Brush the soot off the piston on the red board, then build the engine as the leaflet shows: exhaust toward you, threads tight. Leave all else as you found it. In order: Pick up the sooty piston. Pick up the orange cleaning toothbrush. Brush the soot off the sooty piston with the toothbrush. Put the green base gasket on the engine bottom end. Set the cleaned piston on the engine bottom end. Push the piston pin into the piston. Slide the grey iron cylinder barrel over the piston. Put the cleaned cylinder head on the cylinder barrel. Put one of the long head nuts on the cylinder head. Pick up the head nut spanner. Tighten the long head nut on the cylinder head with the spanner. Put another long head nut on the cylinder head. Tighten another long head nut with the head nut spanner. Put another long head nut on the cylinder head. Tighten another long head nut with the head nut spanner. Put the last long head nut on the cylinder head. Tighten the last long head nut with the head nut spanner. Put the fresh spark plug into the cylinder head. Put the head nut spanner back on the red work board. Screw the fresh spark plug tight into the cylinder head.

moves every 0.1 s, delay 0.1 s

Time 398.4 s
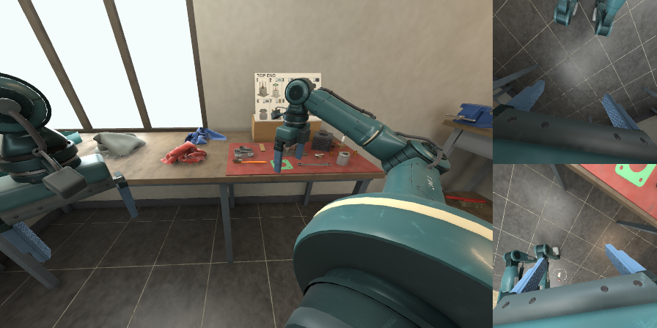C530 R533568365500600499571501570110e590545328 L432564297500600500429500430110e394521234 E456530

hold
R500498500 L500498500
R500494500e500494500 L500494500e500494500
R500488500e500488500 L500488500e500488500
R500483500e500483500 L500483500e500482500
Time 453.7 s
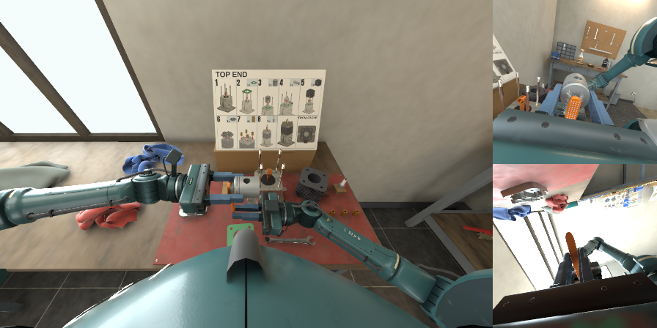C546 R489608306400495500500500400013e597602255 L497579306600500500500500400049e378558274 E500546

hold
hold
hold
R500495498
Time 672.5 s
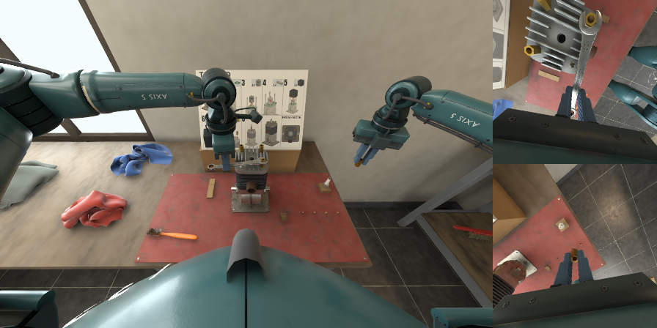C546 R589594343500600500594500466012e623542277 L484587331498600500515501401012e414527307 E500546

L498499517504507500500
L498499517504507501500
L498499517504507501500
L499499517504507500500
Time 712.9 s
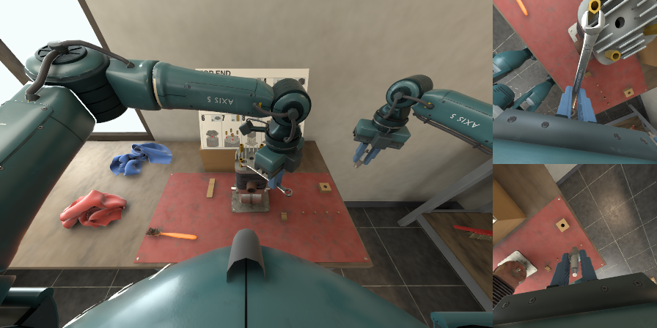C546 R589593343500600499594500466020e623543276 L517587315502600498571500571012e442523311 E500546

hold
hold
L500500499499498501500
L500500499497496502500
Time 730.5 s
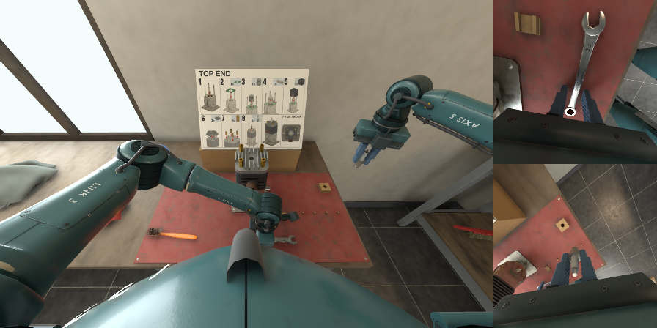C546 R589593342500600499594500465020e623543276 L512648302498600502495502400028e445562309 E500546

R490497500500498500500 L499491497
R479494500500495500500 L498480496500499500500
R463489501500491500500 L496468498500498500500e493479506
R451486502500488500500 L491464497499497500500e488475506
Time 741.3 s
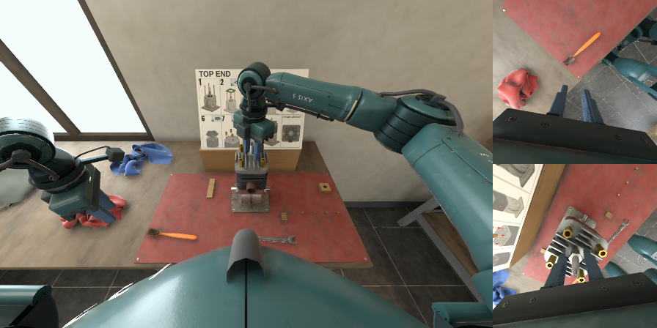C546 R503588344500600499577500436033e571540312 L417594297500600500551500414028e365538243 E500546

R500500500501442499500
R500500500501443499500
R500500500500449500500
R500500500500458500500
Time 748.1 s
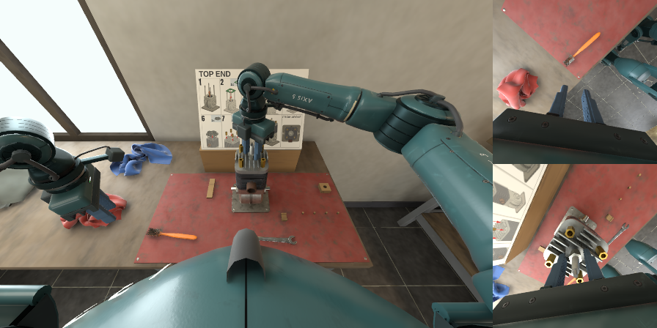C546 R503588344500600499582500443033e571540312 L417594297500600500551500414028e365538243 E500546

R500500500500443500500
R500500500501449500500
R500500500501458500500
R500500500500476499500
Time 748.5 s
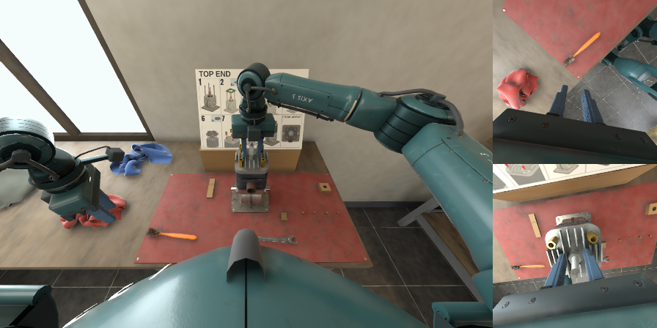C546 R503588344500600500599500517033e571539312 L417594297500600500551500414028e365538243 E500546

R500500500500491499477
hold
hold
hold
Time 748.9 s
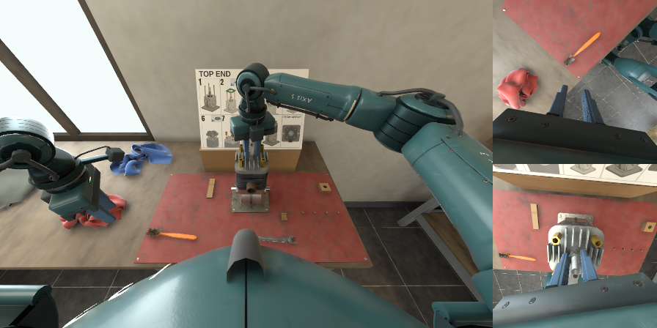C546 R503589344501600500595499531021e570539312 L417594297500600500551500414028e365538243 E500546

R500500500500503500500
R500500500500517500500
R500500500500532501500
R500500500500546501500
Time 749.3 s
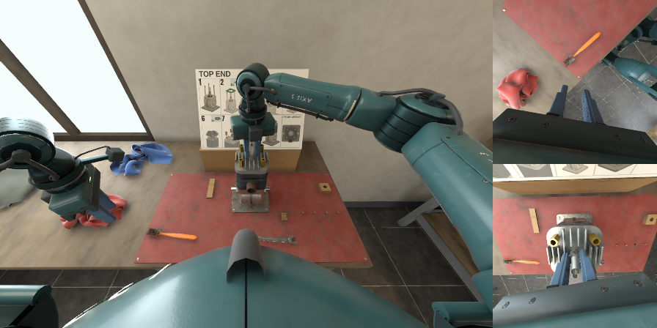C546 R503589344501600500599499515020e570539312 L417594297500600500551500414028e365538243 E500546

R500500500500553501500
R500500500500556501500
R499500500500558501500
R499500500500558501500
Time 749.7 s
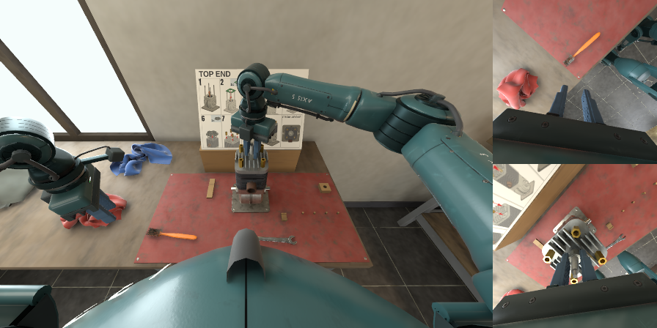C546 R503589344500600500582499443020e570539312 L417594297500600500551500414028e365538243 E500546

R499500500500558501500
R499500500500557501500
R499500501500558501500
R499500501500558501500
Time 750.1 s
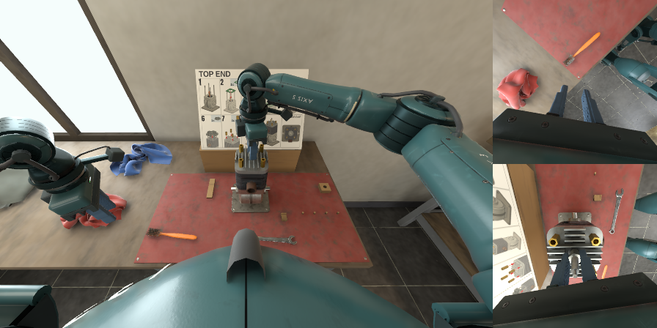C546 R503589344500600500513500401020e571540312 L417594297500600500551500414028e365538243 E500546

R499500501500556501500
R499500501500543501500
R499500501500529501500
R499500502500521501500
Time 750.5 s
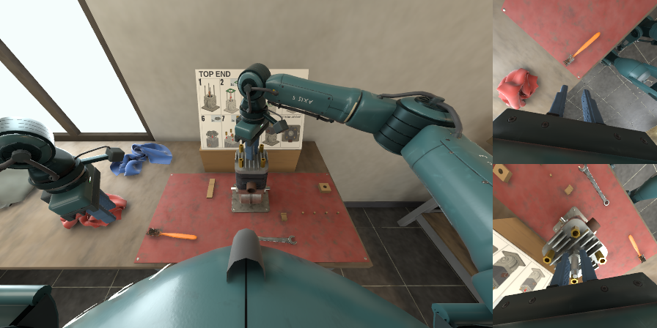C546 R503589344500600500446500416020e571540312 L417594297500600500551500414028e365538243 E500546

R499500502500519501500
R499500502500519501500
R499500502501522501500
R499500502501535501500
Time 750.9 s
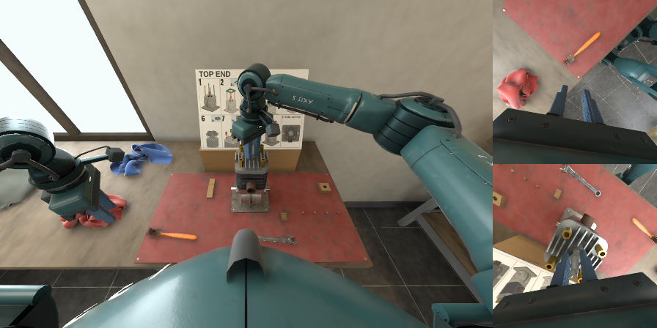C546 R503589344500600500425500434020e571541312 L417594297500600500551500414028e365538243 E500546

R499500502500547501500
R499500502500541501500
R499500502500529500500
R500500502500522500500
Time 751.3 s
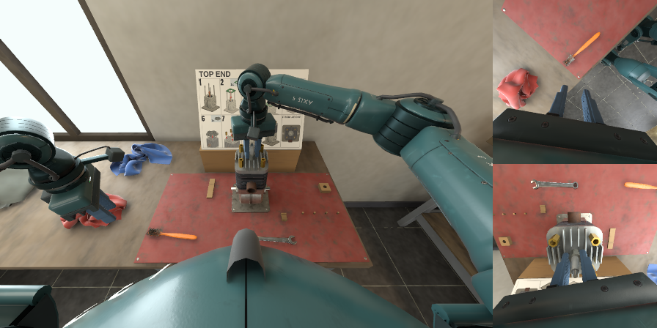C546 R503589344500600500401500483020e571541312 L417594297500600500551500414028e365538243 E500546

R500500502501520501500
R500500502501519501500
R500500502500522500500
R500500502500535500500
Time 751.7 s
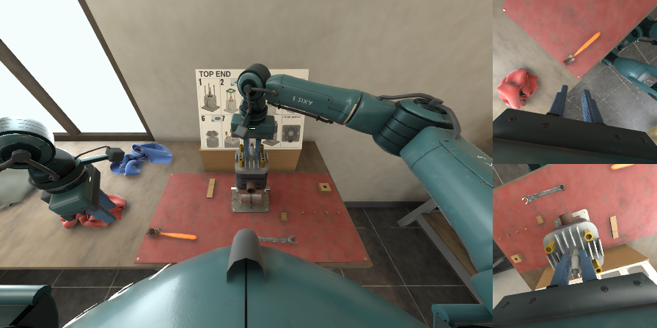C546 R503589344500600500401500512020e571541312 L417594297500600500551500414028e365538243 E500546

R500500502501549501500
R500500502501556501500
R500500502500556500500
R500500500500500500500
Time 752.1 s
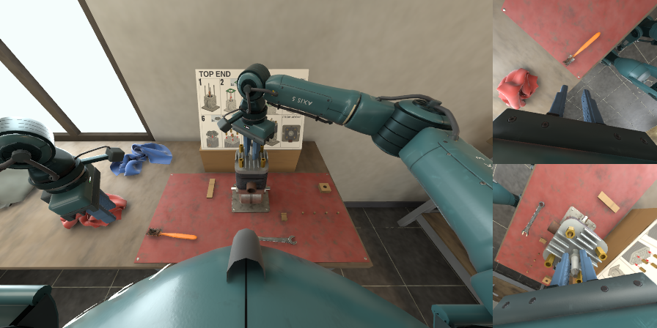C546 R503589344500600500430500572020e571542312 L417594297500600500551500414028e365538243 E500546

hold
hold
hold
hold
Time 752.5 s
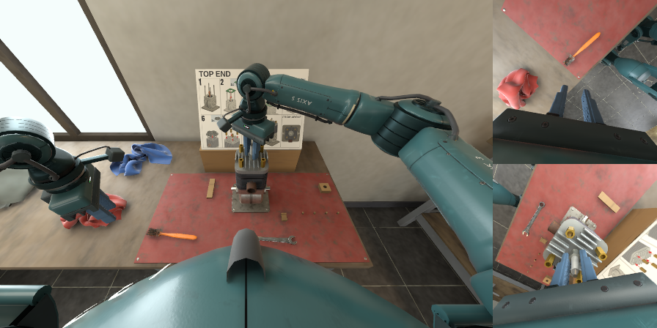C546 R503589344500600500423500564020e570542312 L417594297500600500551500414028e365538243 E500546

R500500500501500500513
hold
hold
hold
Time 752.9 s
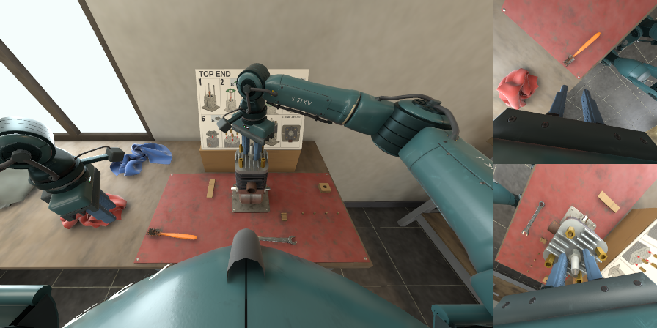C546 R503588344500600501423500564033e570542312 L417594297500600500551500414028e365538243 E500546

hold
R500500500500490500500
R500500501500475500500
R500500501500461500500
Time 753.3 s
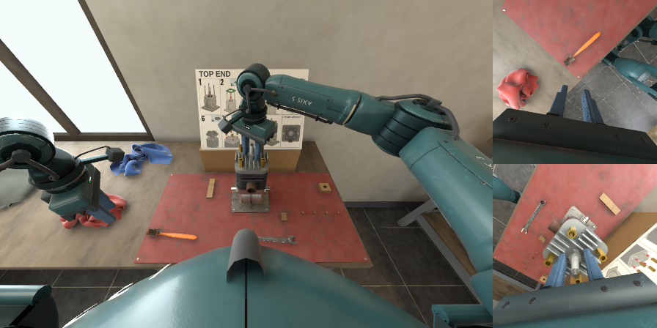C546 R503588344500600501417500556033e571541312 L417594297500600500551500414028e365538243 E500546

R500500501500451500500
R500499500500446500500
R500500500500445500500
R500500500500445500500
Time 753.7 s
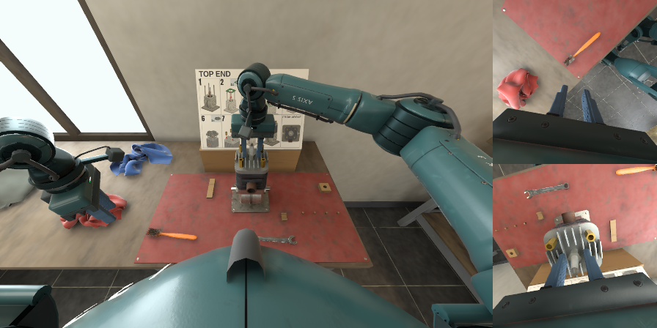C546 R503588344500600500401500488033e571541312 L417594297500600500551500414028e365538243 E500546

R500500500500444500500
R500500500500445500500
R500500500500445500500
R500500500500444500500
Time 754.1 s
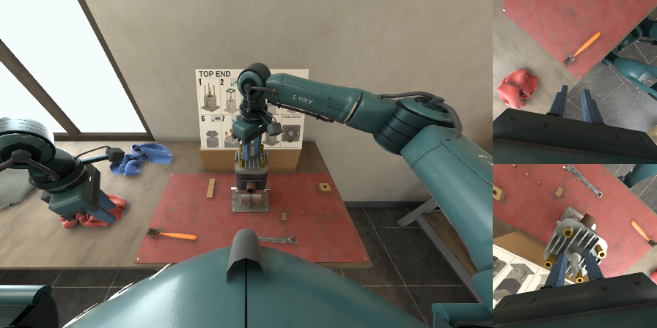C546 R503588344499600500440499420033e571540312 L417594297500600500551500414028e365538243 E500546

R500500500500445500500
R500500500501445500500
R500500500501445500500
R500500500500444499500
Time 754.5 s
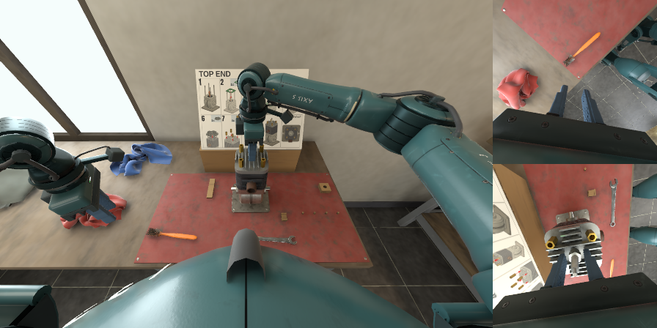C546 R503588344500600500516500401033e571540312 L417594297500600500551500414028e365538243 E500546

R500500500500445499500
R500500500500445500500
R500500500500445500500
R500500500500445500500
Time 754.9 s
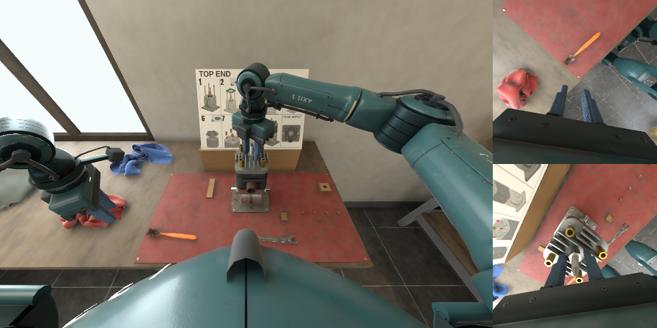C546 R503588344500600500582500443033e570540312 L417594297500600500551500414028e365538243 E500546

R500500500500445500500
R500500500500448500500
R500500500500455500500
R500500500501470500500
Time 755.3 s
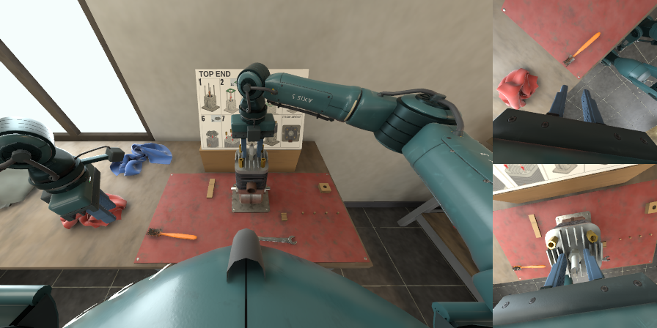C546 R503588344500600500599500516033e571539312 L417594297500600500551500414028e365538243 E500546

R500500500501486500477
hold
hold
hold
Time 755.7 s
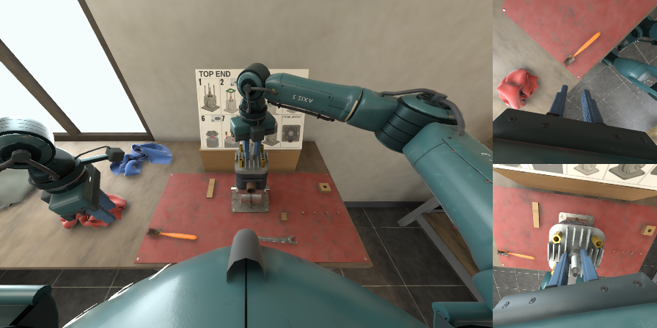C546 R503588344500600501594500535021e571539312 L417594297500600500551500414028e365538243 E500546

hold
R499500500499510500500
R499500500499525500500
R499500500500539500500
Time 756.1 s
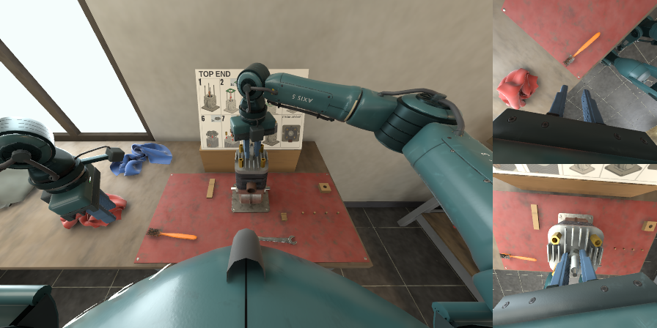C546 R503588344500600500597500525020e571539312 L417594297500600500551500414028e365538243 E500546

R499500500500548500500
R499500500500552500500
R499500500500554500500
R499500500500554501500
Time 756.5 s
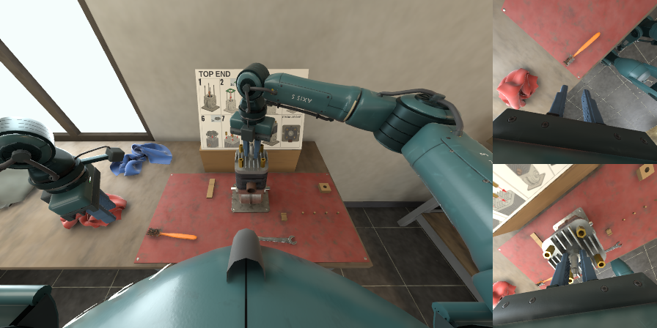C546 R503588344501600500591499458020e570539312 L417594297500600500551500414028e365538243 E500546

R499500500500554501500
R499500500500554501500
R499500500500554501500
R499500500500554501500
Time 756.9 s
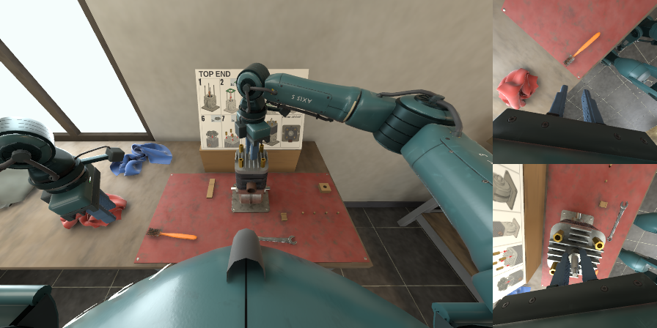C546 R503588344501600500534499406020e570540312 L417594297500600500551500414028e365538243 E500546

R499500500500554501500
R499500500500553501500
R499500500500554501500
R499500500500554501500
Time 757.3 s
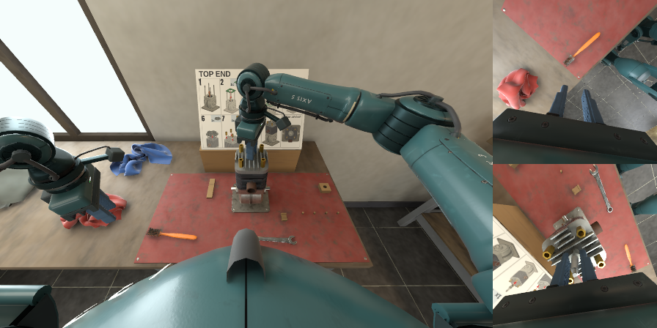C546 R503589344501600499458500409020e570540312 L417594297500600500551500414028e365538243 E500546

R499500500501554501500
R499500500501553501500
R499500500501553501500
R499500500500550501500
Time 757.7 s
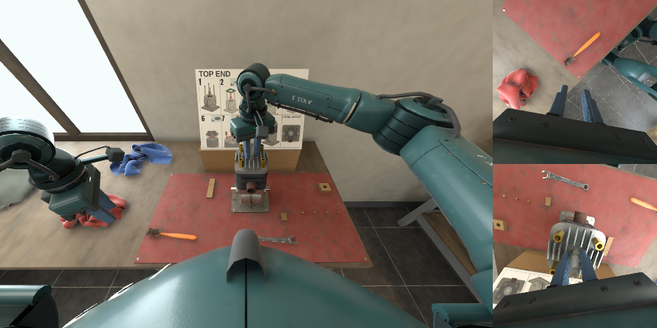C546 R503589344500600500406500466020e570541312 L417594297500600500551500414028e365538243 E500546

R499500500500543501500
R499500500501535501500
R499500500501528501500
R499500500500524501500
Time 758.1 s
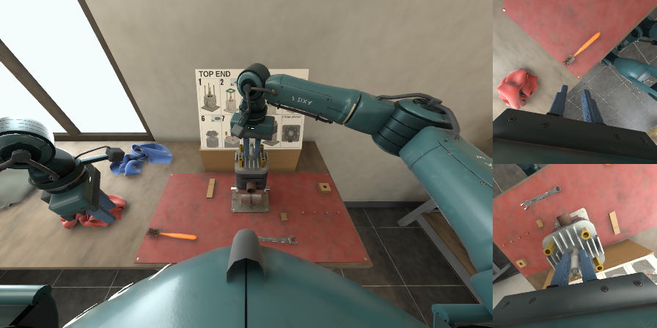C546 R503589344500600500403500523020e570541312 L417594297500600500551500414028e365538243 E500546

R499500500500522501500
R499500500500522501500
R499500500500522501500
R499500500500522501500
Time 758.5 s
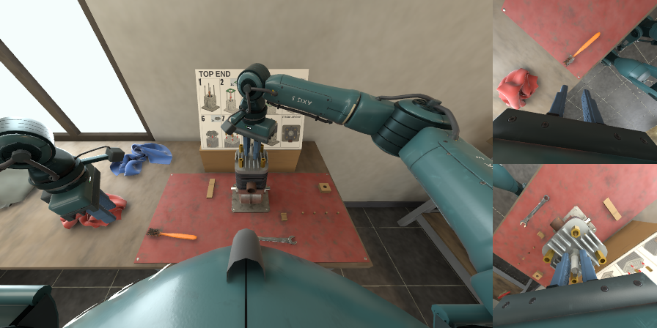C546 R503589344500600500415500553020e570541312 L417594297500600500551500414028e365538243 E500546

R499500500500522501500
R499500500500516501500
R500500500500497500500
hold
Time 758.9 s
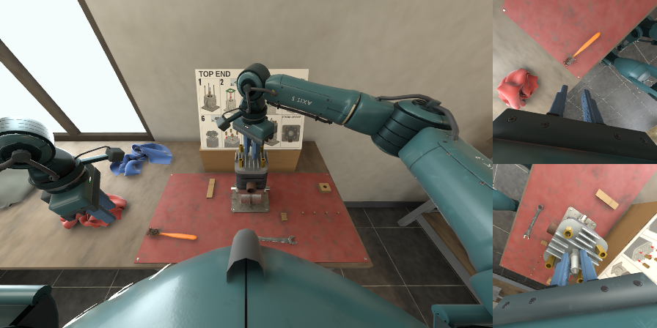C546 R503589344500600500428500570020e570542312 L417594297500600500551500414028e365538243 E500546

hold
hold
hold
R500500501500501500512
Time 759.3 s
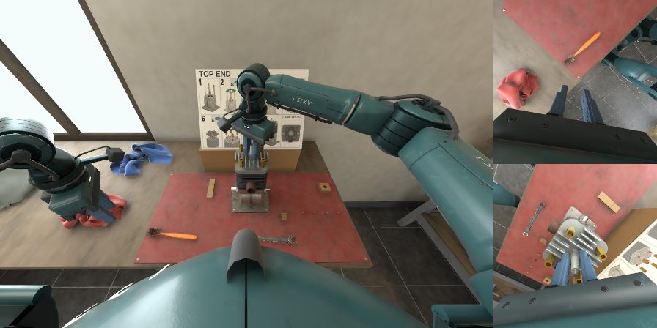C546 R503589344500600500424500565020e570542312 L417594297500600500551500414028e365538243 E500546

hold
hold
hold
R500500499500497500500
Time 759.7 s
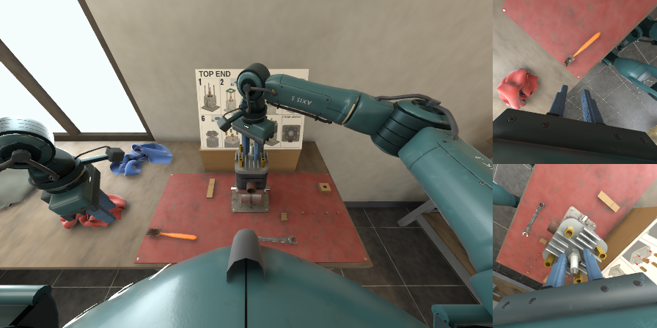C546 R503589344500600500424500565032e570542312 L417594297500600500551500414028e365538243 E500546

R500499500500483500500
R500499501500466500500
R500499501501452500500
R500500500501445500500
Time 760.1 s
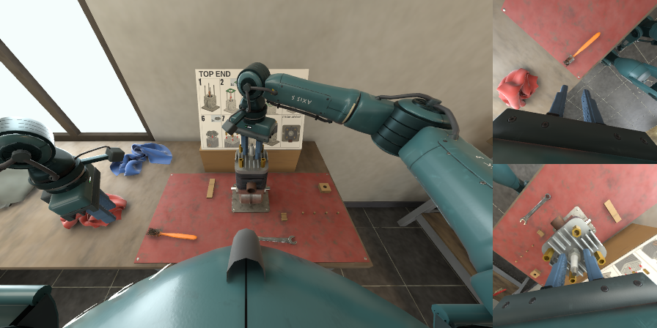C546 R503588344500600500407500537032e570541312 L417594297500600500551500414028e365538243 E500546

R500500500500448500500
R500500500500457500500
R500500500500474500500
R500500500500490500478
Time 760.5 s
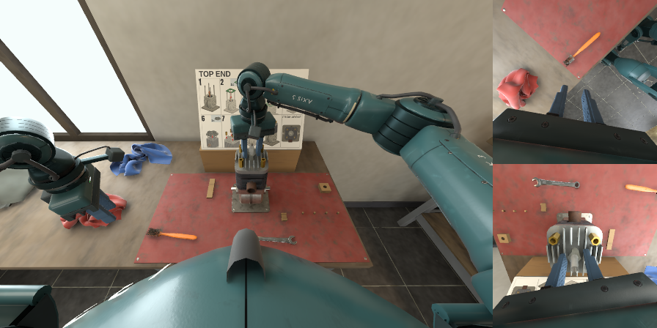C546 R503588344500600500405500470032e571541312 L417594297500600500551500414028e365538243 E500546

hold
hold
hold
R500500500500501500500
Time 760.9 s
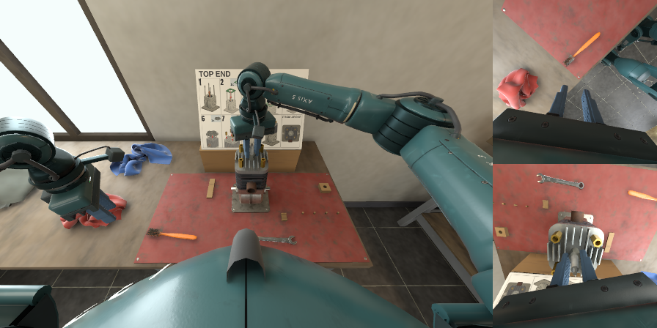C546 R503588344500600500406500466020e571541312 L417594297500600500551500414028e365538243 E500546

R500500500500504500500
R500500500500508500500
R500500500500512500500
R500500500500513500500
